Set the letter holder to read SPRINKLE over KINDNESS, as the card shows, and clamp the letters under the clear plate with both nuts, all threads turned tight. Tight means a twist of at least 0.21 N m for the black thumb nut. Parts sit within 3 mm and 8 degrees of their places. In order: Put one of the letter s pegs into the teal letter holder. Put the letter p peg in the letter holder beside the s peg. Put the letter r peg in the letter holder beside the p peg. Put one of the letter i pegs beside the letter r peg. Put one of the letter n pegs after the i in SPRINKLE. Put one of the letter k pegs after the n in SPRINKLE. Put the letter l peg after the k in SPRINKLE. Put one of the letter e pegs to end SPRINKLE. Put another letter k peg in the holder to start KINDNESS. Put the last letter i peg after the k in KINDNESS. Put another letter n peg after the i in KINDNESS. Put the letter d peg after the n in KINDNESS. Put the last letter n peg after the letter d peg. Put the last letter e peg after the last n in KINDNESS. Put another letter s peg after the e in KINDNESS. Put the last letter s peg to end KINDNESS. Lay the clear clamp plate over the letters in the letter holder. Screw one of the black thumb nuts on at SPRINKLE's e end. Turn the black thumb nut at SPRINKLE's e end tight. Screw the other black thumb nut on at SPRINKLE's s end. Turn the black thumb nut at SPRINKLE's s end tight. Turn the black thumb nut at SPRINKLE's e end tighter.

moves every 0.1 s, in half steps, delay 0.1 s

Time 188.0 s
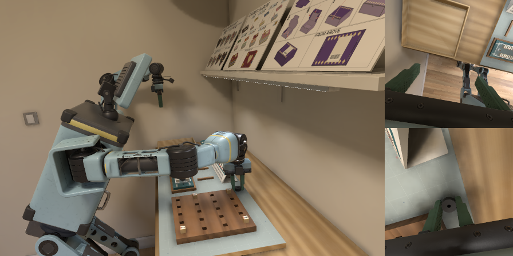C514 R539632490500600500600500504027e486573435 L448554618500600501516501401110e373515628

R500484500500500500492
R500470500500498500500
R500448500500486500500e498470500
R498430502500472500500e498462502
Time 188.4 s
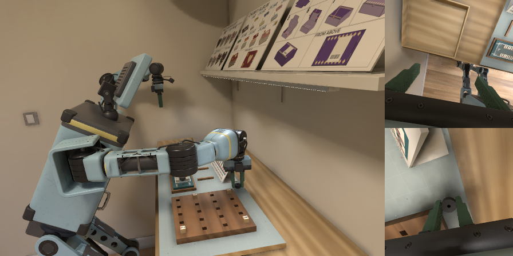C514 R539625490500600500600500508026e486569435 L448554618500600501516501401110e373515628

R484424514500466500500e499462506
R467432531498466500500e497466508
R445454550498466500500e498474512
R429476565500466502500e499484516
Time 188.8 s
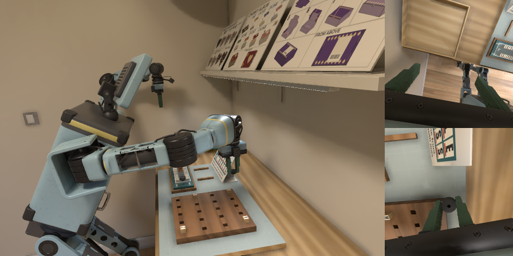C514 R532611497501600500594499534026e485562436 L448554618500600501516501401110e373515628

R421492572500466502500e500492522
R419500574500466502500e499494528
R419500576502466502500
R419500574502466500500
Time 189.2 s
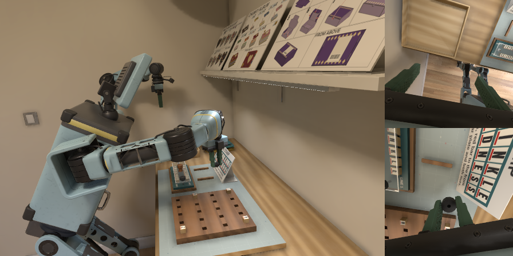C514 R514610513500600500582500557026e485560443 L448554618500600501516501401110e373515628

R420500572500466500500
R419500574500466500500
R419500574500466502500e494492560
R420500572500466502500
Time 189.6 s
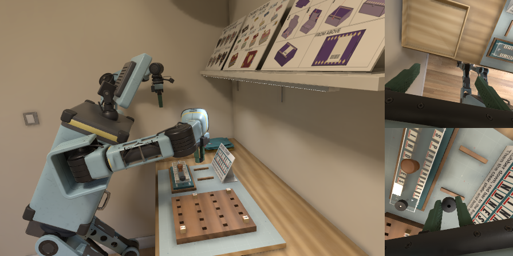C514 R497610530500600499564500577026e485560454 L448554618500600501516501401110e373514628

R421500572502466500500
R421502574502466500500
R421508572502466500500
R429516564500466500500e481504566
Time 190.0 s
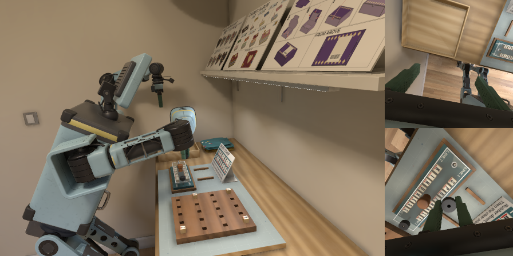C514 R479611546500600500542500591026e482560469 L448554618500600501516501401110e373514628

R453526543500466500500e487508544
R476530521502462500500e497514522
R493522507502436500500e501518506 Le500504498
R500506502500406500500e500510502
